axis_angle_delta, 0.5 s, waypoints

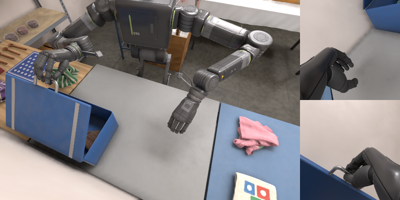R 555 -217 1140, 90 -14 -41, 41 -5 91, 0, tips 16 36 125, 21 50 125, 4 51 124, -12 52 122, -27 49 110. L 519 256 943, 19 -9 -98, -89 42 -21, 30, tips 15 -24 124, 21 -70 125, 4 -69 125, -13 -70 122, -28 -72 109. Base. Camera 785 213 1514, -53 -13 -84, -24 97 0

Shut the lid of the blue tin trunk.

right position: -1.7 0.3 -1.4; rotation: 0.35 0.89 0.29 1.4; thumb: 0.3 2.4 -0.9; index: -0.1 -1.0 -0.5; middle: 0.0 -0.2 -0.1; ring: 0.0 -0.3 -0.1; little: 0.0 -0.1 0.0
left position: 0.0 0.0 0.0; gripper: 3.1; thumb: 0.0 0.0 0.0; index: 0.0 -0.1 0.0; middle: 0.0 0.0 0.0; ring: 0.0 0.0 0.0; little: 0.0 0.0 0.0
base: 0.0 0.0 0.0
